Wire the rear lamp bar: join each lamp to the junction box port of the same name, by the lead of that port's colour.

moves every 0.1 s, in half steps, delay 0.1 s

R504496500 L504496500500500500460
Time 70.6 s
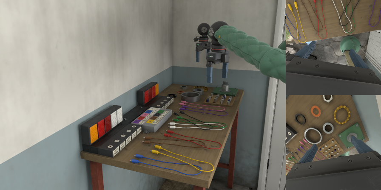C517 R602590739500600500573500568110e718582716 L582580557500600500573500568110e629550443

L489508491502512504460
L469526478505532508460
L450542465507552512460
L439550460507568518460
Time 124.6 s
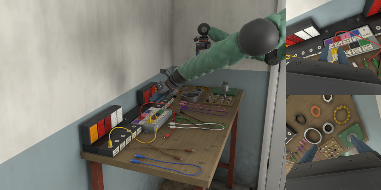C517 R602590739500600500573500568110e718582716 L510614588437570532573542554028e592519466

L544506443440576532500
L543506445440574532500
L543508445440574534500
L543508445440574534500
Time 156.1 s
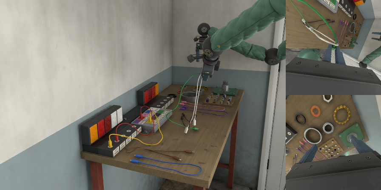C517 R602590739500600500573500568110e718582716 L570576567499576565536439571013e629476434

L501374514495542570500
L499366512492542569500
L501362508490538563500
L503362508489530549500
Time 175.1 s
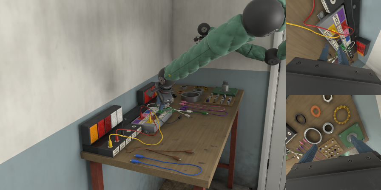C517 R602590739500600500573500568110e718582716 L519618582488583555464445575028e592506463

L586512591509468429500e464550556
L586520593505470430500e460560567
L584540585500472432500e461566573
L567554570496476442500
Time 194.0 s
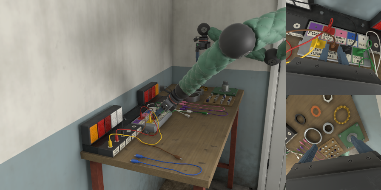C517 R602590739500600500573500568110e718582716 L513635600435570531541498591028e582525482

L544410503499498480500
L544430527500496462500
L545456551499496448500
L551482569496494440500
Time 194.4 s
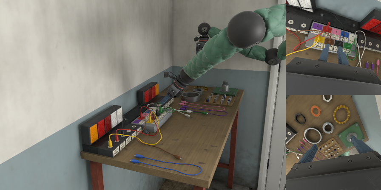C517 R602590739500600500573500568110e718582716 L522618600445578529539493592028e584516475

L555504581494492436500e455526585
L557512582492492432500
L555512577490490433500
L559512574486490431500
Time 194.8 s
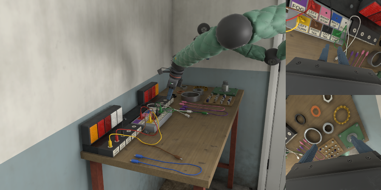C517 R602590739500600500573500568110e718582716 L532617615483596524528481594028e578519488

L559514572484490433500
L559518574480490433500
L558528566478490437500
L558540556478492441500e485564633
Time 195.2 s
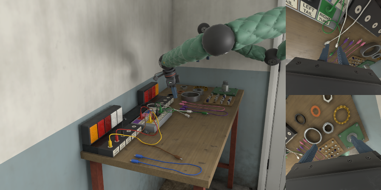C517 R602590739500600500573500568110e718582716 L543621630530595513512483598028e570529510

L553552539479494447500
L545558521479496453500
L534558504484498467500
L526548498491498481500
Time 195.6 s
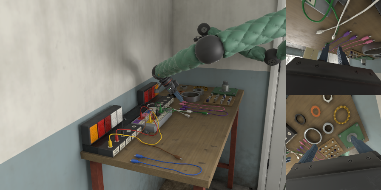C517 R602590739500600500573500568110e718582716 L553632639563577502503495600028e569540530

L516530497495498492500
L512518497
L506506500
hold
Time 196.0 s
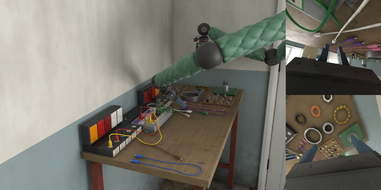C517 R602590739500600500573500568110e718582715 L557640639571571499501500600028e570546535

hold
hold
hold
L518508501501504516493
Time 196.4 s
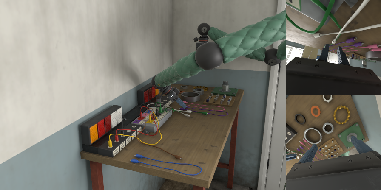C517 R602590739500600500573500568110e718582716 L557640639570571499501500600028e570546536

L530520504500506528500
L534526502500504524500
L528526500e501512518
L518522499e502514524
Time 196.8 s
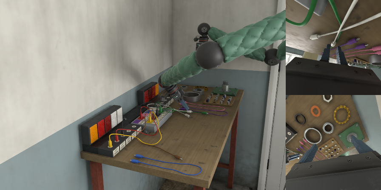C517 R602590739500600500573500568110e718582716 L562645640559580497504500600021e570545533

L508512501
hold
hold
L504496498500500500479
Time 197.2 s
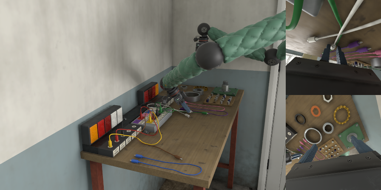C517 R602590739500600500573500568110e718582716 L564648640560580497504500600021e570546534

hold
hold
L502496500
hold
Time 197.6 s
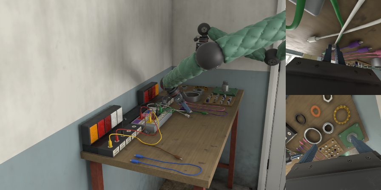C517 R602590739500600500573500568110e718582716 L564648640560580497504500600012e570546534

hold
hold
hold
L502464500500500502500
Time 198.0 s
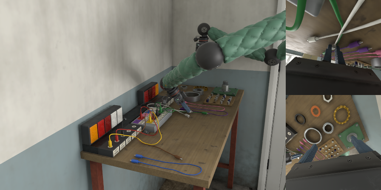C517 R602590739500600500573500568110e718582716 L564648640560580497504500600012e570546534

L500430500502500506500
L486406501509504521500
L472404500516508537500
L444412502523508549500e491444458
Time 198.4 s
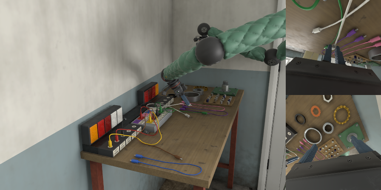C517 R602590739500600500573500568110e718582716 L561635640551586500506496600012e569540528

L420428501524510557500
L402454502522512561500
L394472503520512565500
L390482501518512567500
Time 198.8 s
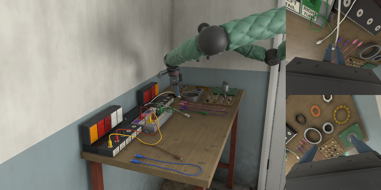C517 R602590739500600500573500568110e718582716 L544622640513598513518485597012e568529517

L390484499516512567500
L390484499512512567500
L390488499510512565500e500508506
L394506497508510564500e499520518
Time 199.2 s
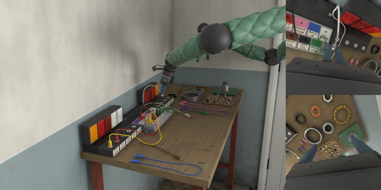C517 R602590739500600500573500568110e718582716 L520619640469592524533487593012e570526511

L406528496506508560500e502536524
L448554495503504546500e504550528
L490564493502502532500e506552526
L521552489e505540518
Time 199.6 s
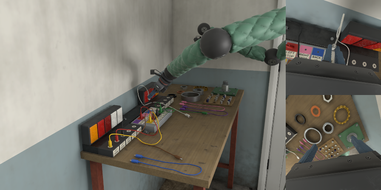C517 R602590739500600500573500568110e718582716 L504626640439574529541498591012e570531512

L533532484500500506500e505524508
L527510486
L519502491
L508498497
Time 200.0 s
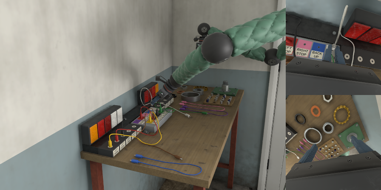C517 R602590739500600500573500568110e718582716 L509633637436571529541500591012e572535511

hold
hold
hold
L502502500
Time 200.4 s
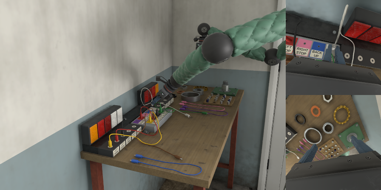C517 R602590739500600500573500568110e718582716 L509633637436571529541500591012e572535511

L500508500
L500508502500500502500
L502506502
L504508502
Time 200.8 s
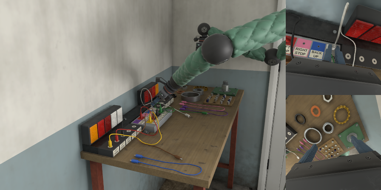C517 R602590739500600500573500568110e718582716 L508635637435571529541500591012e572536512

L504512500
L502514500
L502516500
L500522500
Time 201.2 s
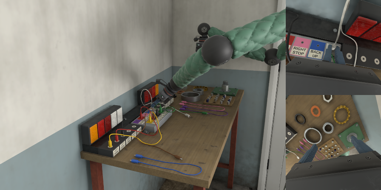C517 R602590739500600500573500568110e718582716 L508638637435570529541500591012e572538512

L498528502
hold
hold
L500510500
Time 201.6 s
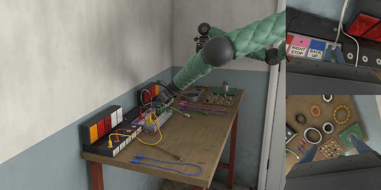C517 R602590738500600500573500568110e718582715 L508639637434570529541500591012e572539514

L502502500
hold
L502500500
hold
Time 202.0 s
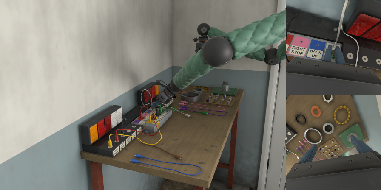C517 R602590739500600500573500568110e717582715 L508639637435570529541500591012e572539513

hold
L502500500500500500516
hold
hold
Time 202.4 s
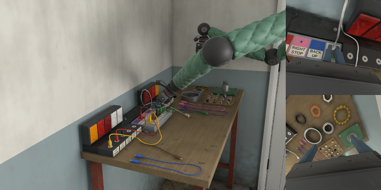C517 R602590739500600500573500568110e718582716 L508639637435570529541500591013e572539513

hold
L506492498
L523472490
L541446483e499476480
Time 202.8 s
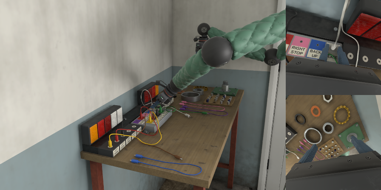C517 R602590739500600500573500568110e718582716 L509639637435571529541500591028e572539513

L549416479498502498500e498460470
L547400479492502495500e496454474
L549410485473502482500
L558432494454506467500
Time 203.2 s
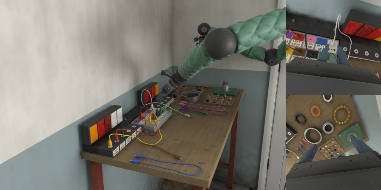C517 R602590739500600500573500568110e718582716 L518622633438574526542503591028e573530505

L569468506445510455500
L575496511443512450500
L577516511444514445500e475506606
L575520509448514445500
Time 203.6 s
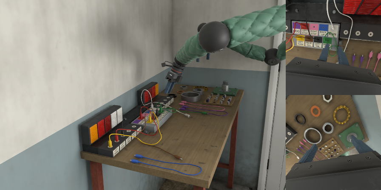C517 R602590739500600500573500568110e718582716 L532617634465594498552521582028e569525513

L572524505450514443500
L570532501454514441500
L564540498458514437500
L556546492462514436500e503550610
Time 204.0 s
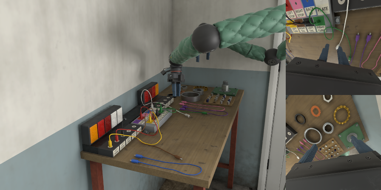C517 R602590739500600500573500568110e718582715 L546624634504594467570521568028e566528532

L545552487468512440500e509554604
L533552484473508448500
L525548480482504463500
L517540483488502477500
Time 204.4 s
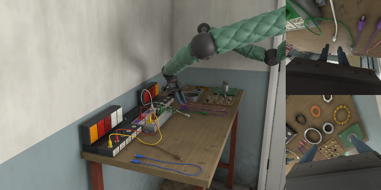C517 R602590739500600500573500568110e718582715 L554635632536576446580504559028e567537549

L509522489
L508510495
hold
hold
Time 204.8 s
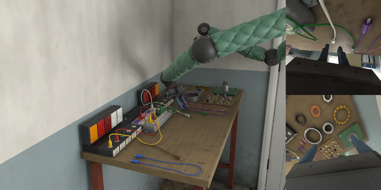C517 R602590739500600500573500568110e718582715 L555640630541572444581500559028e568542552

L502498502
hold
hold
L502496498
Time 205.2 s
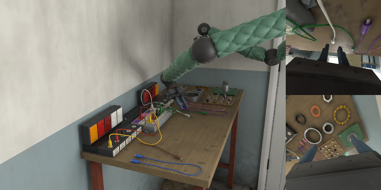C517 R602590739500600500573500568110e718582716 L555640630541572444581500559028e568543553

hold
hold
hold
L511512485
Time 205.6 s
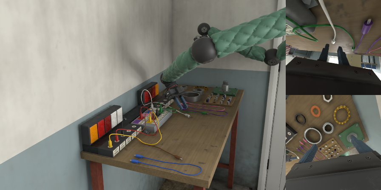C517 R602590739500600500573500568110e718582715 L555640630541572444581500559028e568543552

L518526471500498500500
L520534469
L517528479
L511520487
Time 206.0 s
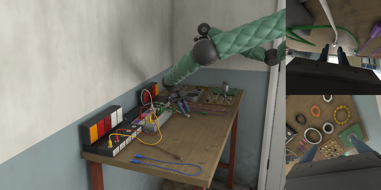C517 R602590739500600500573500568110e718582715 L558646625542572444580500560028e569545549

L508512493
L504504498
hold
L502496500500500500472
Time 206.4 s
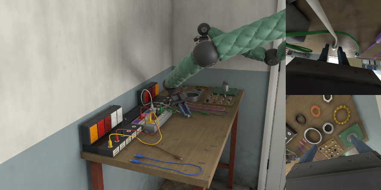C517 R602590739500600500573500568110e718582716 L559649624542572444580500560028e570546549

hold
hold
hold
hold
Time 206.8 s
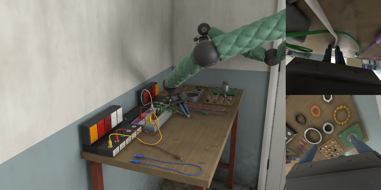C517 R602590739500600500573500568110e718582716 L559649624542572444580500560012e570546549

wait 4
L504496502
hold
hold
hold
L502464498e497488512
